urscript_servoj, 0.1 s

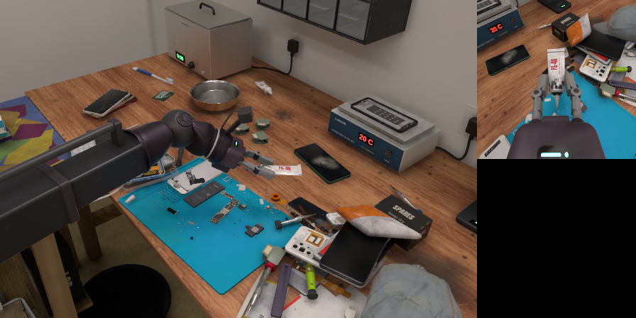R joints -10 128 122 -56 -54 -112, 903 12 123, 69 -56 -46, -64 -77 0, 26. Torso joints 473. Camera 420 -499 661, 50 63 -59, 79 -62 1
servoj([-0.1682, 0.128, 0.122, -0.9712, -0.9484, -1.9465])
rq_move(162)
set_torso([0.473])

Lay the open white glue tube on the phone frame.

servoj([-0.1574, 0.153, 0.148, -1.0469, -0.8640, -1.9268])
rq_move(182)
